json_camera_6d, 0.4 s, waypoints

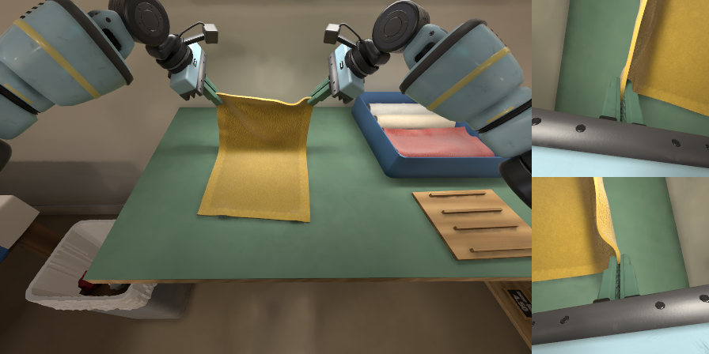R 121 -200 510, -53 26 81, 1 -95 31, 2. L -125 -202 509, 40 29 87, 0 95 -31, 3. Base. Head 0 48. Camera 412, 0 -67 -74
{"right": {"position": [0.121, -0.200, 0.510], "rotation": [-0.849, -0.168, -0.500, 0.007, -0.952, 0.307], "gripper": 0.002}, "left": {"position": [-0.125, -0.202, 0.509], "rotation": [0.916, -0.123, -0.381, -0.001, 0.950, -0.311], "gripper": 0.003}, "base": [0.000, 0.000, 0.000], "head": [0.000, 0.837]}

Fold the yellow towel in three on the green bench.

{"right": {"position": [0.121, -0.193, 0.525], "rotation": [-0.858, -0.184, -0.480, 0.046, -0.958, 0.284], "gripper": 0.001}, "left": {"position": [-0.127, -0.204, 0.527], "rotation": [0.911, -0.095, -0.402, -0.029, 0.956, -0.292], "gripper": 0.004}, "base": [0.000, 0.000, 0.000], "head": [0.000, 0.836]}
